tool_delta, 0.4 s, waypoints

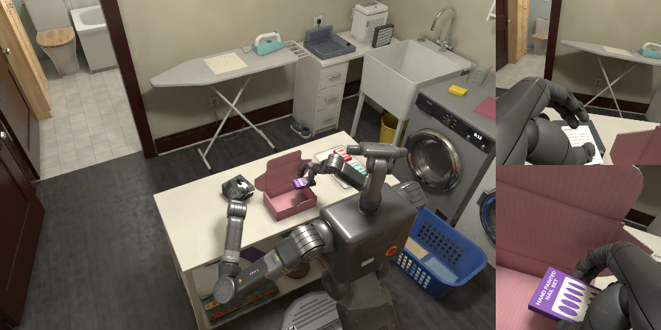R 238 1269 1243, -32 94 -11, -31 0 95, 50, tips 15 13 124, 24 78 125, 7 78 125, -10 42 56, -22 42 51. L -46 1187 1141, 45 58 68, 68 27 -68, 25, tips 15 -27 124, 24 -67 125, 6 -66 125, -10 -40 66, -21 -39 59. Base. Camera 2209, -2 68 73, 100 2 0

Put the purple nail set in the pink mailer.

R558500538505501486485t501514499i499493499m500493499r500499501l501500500 L500500500500500500499t500500500i500500500m500501500r500500500l500500500
